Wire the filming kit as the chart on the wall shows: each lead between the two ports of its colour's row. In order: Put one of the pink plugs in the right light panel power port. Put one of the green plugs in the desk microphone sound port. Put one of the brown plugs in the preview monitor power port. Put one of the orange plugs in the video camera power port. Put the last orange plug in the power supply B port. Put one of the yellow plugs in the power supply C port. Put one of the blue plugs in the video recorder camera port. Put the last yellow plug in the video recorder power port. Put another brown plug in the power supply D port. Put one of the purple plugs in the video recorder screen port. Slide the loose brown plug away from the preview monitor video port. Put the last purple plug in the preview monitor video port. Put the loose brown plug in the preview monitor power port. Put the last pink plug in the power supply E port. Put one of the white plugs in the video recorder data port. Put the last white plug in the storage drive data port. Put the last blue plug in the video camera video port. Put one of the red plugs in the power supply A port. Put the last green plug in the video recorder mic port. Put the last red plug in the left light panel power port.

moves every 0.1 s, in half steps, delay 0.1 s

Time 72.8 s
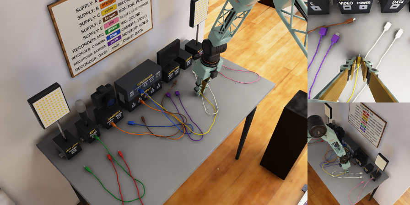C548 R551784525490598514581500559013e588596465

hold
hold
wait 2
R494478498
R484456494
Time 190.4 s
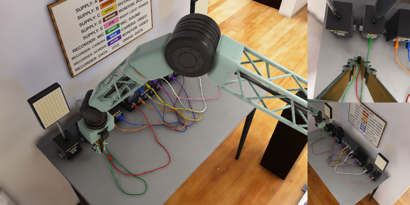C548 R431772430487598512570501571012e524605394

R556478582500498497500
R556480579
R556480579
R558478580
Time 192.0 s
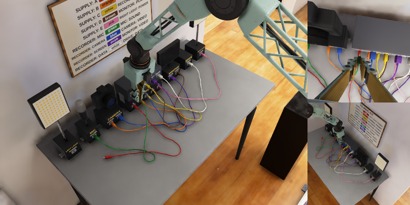C548 R469757490488599511568500573012e550594429

hold
R496500502
R492500506
R489502509
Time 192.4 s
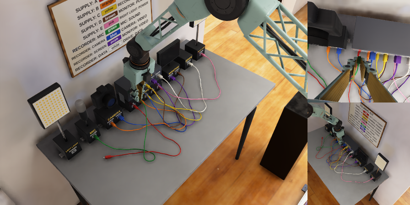C548 R469756490488599512568499573012e549594428

R488502511
hold
R496500505
hold
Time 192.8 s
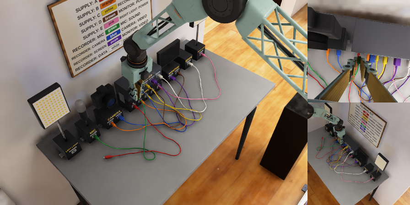C548 R467756492489599512568499573012e548596429

hold
R489500509
R481500516
R481500516
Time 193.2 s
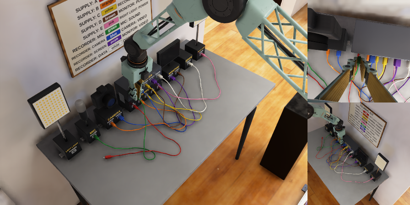C548 R467756493489599511568499573012e548597429

R483502514
R487502512
hold
R493502505
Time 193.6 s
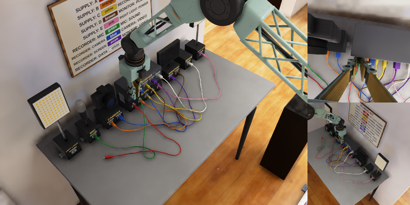C548 R465756494490599511568499573012e547599430

R497500500
R500500500
R501500498
hold
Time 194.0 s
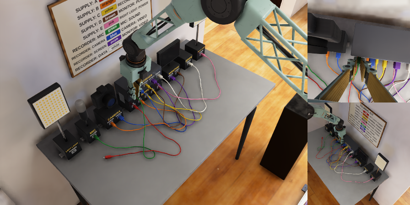C548 R465756494488599512568499573012e548597430

hold
R501500498500500500516
hold
hold
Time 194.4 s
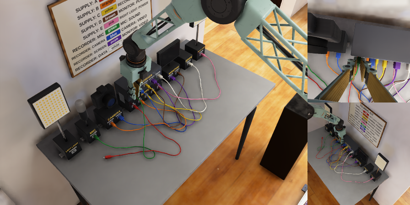C548 R465756494488599512568499573012e548597429

hold
hold
hold
hold
hold
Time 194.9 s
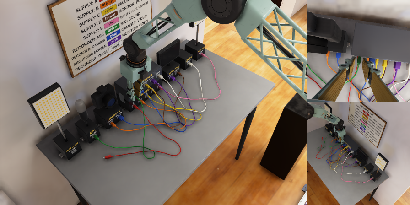C548 R465756494488599512568500573028e548597430

R510486488
R519474472500498500500
R509478450500490500500
R490498434498480499500
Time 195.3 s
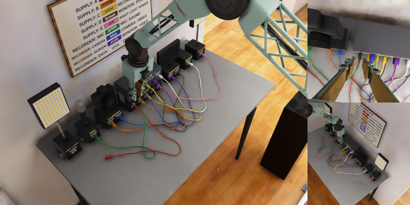C548 R468753489487598512567500574028e550593428

R474518423498470499500
R465526418498466499500
R459532418498466499500
R461532417498468499500
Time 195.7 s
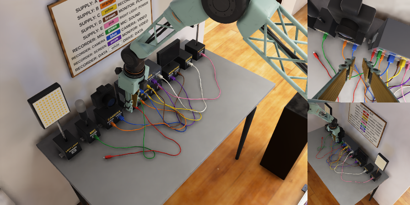C548 R462757472485598509549499587028e546591420

R462528415499466502500
R461530417499466502500
R459530418499466502500
R459530418497466500500
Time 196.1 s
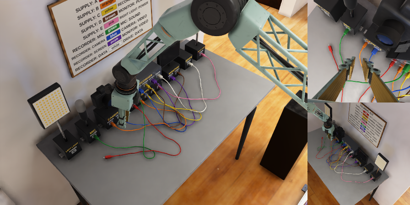C548 R453764454484599506525498597028e539594412

R461530417497466500500
R461530417497468503500
R462528421497468503500
R467526427499470502500
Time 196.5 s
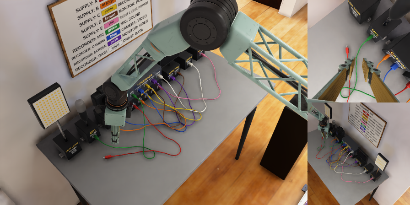C548 R444770436483599501499499600028e532599404

R474522444497478500500
R481512463497486503500
R490506484497492503500
hold
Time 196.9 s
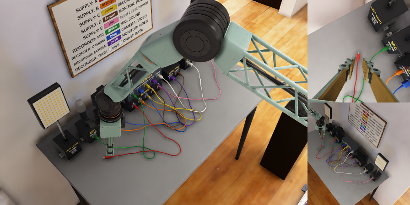C548 R439774425483599498483499599028e527603397

hold
hold
R497520500
R493542499500498500500
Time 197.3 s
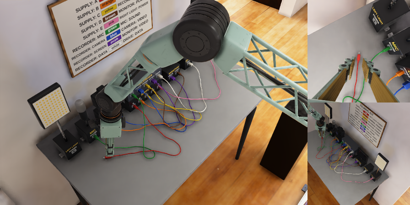C548 R439775425483598498483500599028e527603398

R492550501
R494538500500498500500
R497520500
hold
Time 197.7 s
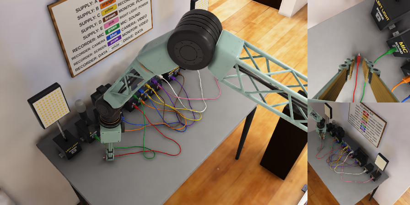C548 R437784425484599497482500598028e523611399

hold
R500498500500500503472
hold
R500500500500500500500
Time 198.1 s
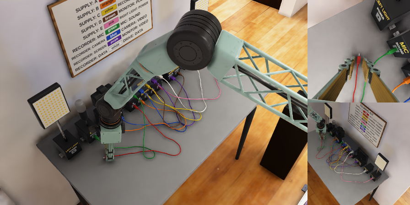C548 R437784425483598497482500598028e523611399

hold
hold
hold
hold
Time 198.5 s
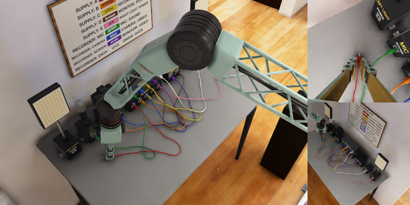C548 R437784425483598497482500598012e523611399

hold
R493478499
R487460497500502500500
R480464496500514500500
R473486495500528500500
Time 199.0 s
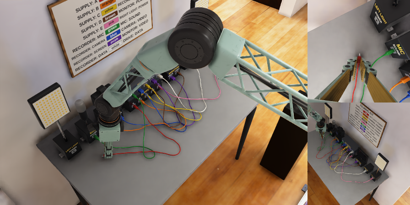C548 R436780424482598497482500598012e524608398

R467498493500534497500
R462496492500536500500
R460498492502536501500
R458500491503534503500
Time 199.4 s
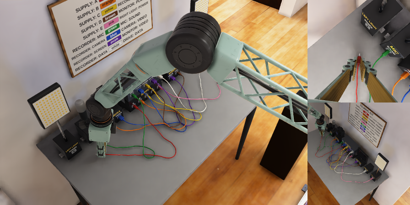C548 R429777423484599500507501600012e522611395

R457500492503534503500
R458502491502536501500
R458500491502536501500
R457500492502534501500
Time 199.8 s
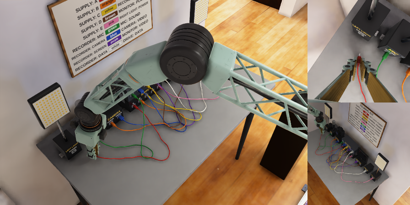C548 R420777421485599505533500594012e518616390

R460502492502534501500
R461502493502534501500
R465498494503532503500
R469500500502528504500
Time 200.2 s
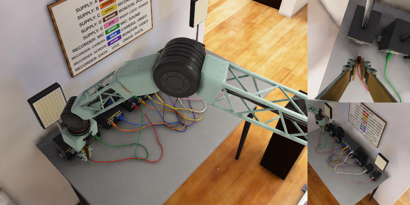C548 R410777419488599510560499580012e512626385

R469500505500518503500
R470500511
R479502509
R492500504
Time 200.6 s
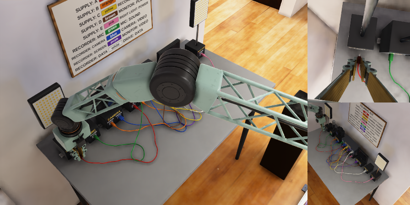C548 R404777420489599512569499573012e510631385

hold
hold
R496500505
R491502508
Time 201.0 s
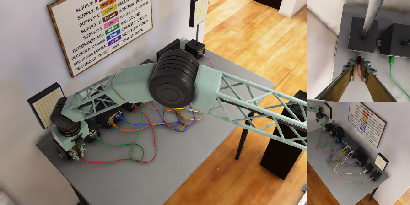C548 R403777421488599512568500573012e510632385

R488502511
R488500511
R491500508
hold
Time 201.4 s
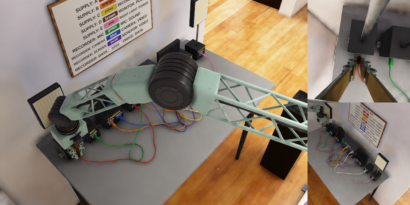C548 R401777423489599511569499573012e509635386

hold
R495500503
hold
R491500508
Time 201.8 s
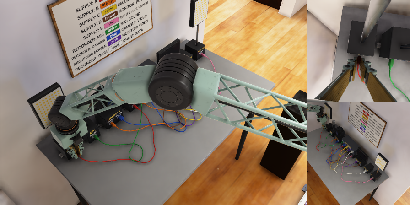C548 R401777423488599512569500573012e509635386

R486502514
R484502515
R486502514
hold
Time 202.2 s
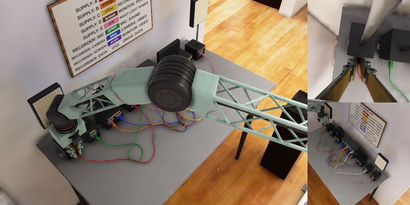C548 R400777424489599511569499573012e509638387

hold
R492502506
R495502503
R499502502
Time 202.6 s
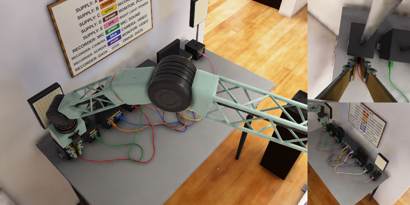C548 R400777424489599511569500573012e509638387

R499500502
hold
R500500503
hold
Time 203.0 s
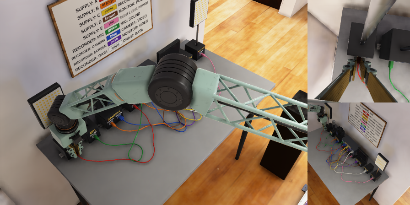C548 R400777424488599511568500573012e509636387

hold
R496500505
R492500509
R488500511502500501500
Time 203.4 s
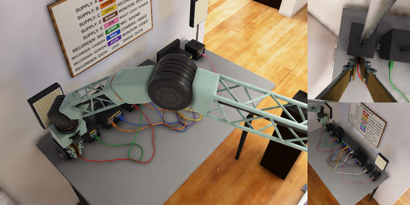C548 R400777424488599511568500573012e509637387

R487502512
hold
hold
hold
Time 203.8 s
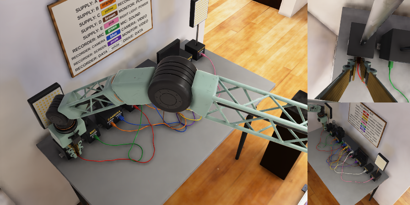C548 R400777424489599511568499573012e509638387

R492502506
R499502502
R501502498
hold
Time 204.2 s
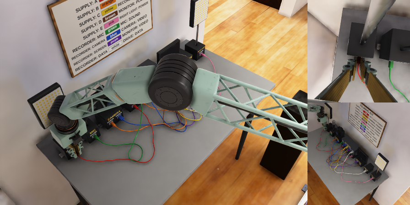C548 R400777424487598512568500573012e509636387

R502500501
hold
hold
R503500500500500500516
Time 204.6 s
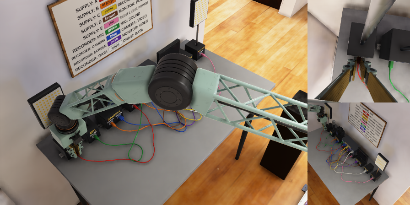C548 R400777424487598512568500573012e509636387

hold
hold
R500500500
hold
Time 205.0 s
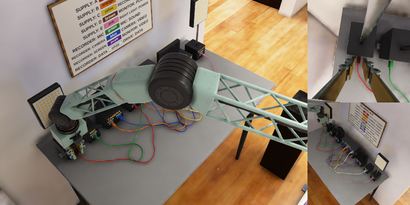C548 R400777424487599512568500573028e510635387

hold
hold
hold
R512480489
R525460477
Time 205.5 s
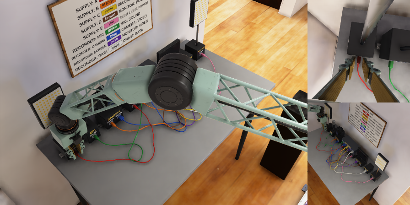C548 R400777424488599512568500573028e510636387

R541436464
R556432459
R572432459
R583438461
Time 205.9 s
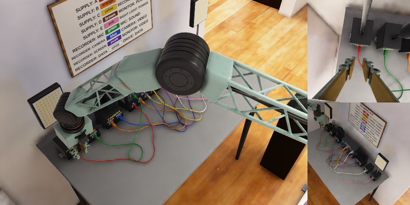C548 R411764416486598512568501573028e515617382

R592450466
R595454468
R597456469
R597458469
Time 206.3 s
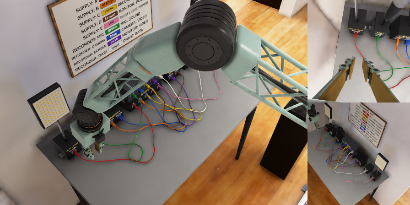C548 R431753408485598513568501573028e527593378

R597458469
R596458471498500493540
R596458471498502493540
R597458469498502493540
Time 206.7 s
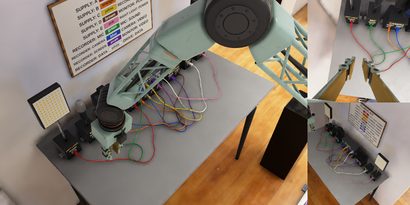C548 R452743401485598513568501573029e540574374

R593458471498500493540
R586462473498500493540
R566472478500500494540
R547482485500500494540
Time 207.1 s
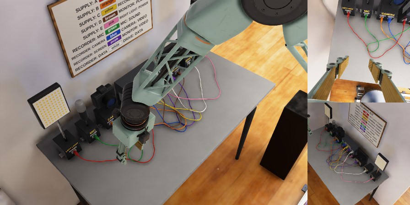C548 R472734395485598513568501573082e553559369

R522492493498500493540
R506498500498500493540
R499502502498502496540
R500502500500502497527
